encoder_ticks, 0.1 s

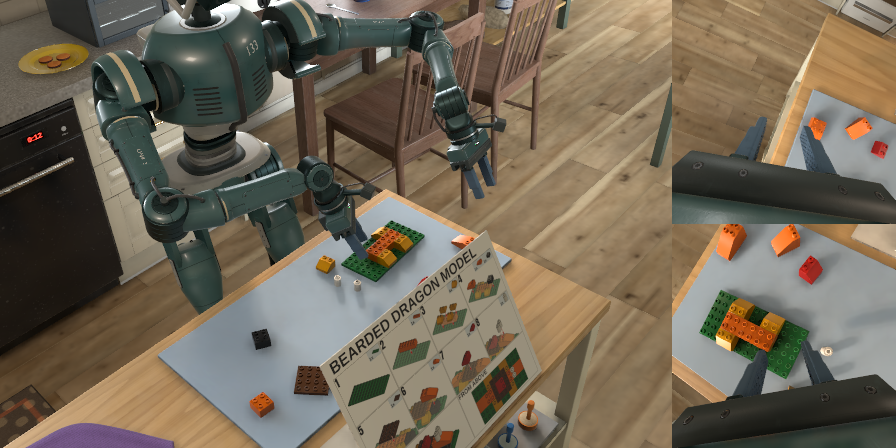R joints 68 12 -85 94 -124 69 29, 458 87 77, 26 34 -90, 80 -60 0, 47. L joints 74 70 -82 104 -120 68 59, 517 392 124, 43 14 -89, 33 -94 1, 47. Torso joints 441. Base. Camera 1428 -639 1088, -65 44 -62, 59 81 -4
2821,2190,1085,3119,641,2838,2378,47,2885,2845,1113,3234,683,2826,2722,47,441,0,0,2048

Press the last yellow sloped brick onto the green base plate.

2828,2234,1087,3143,707,2813,2244,47,2885,2845,1113,3233,683,2826,2722,47,441,0,0,2048
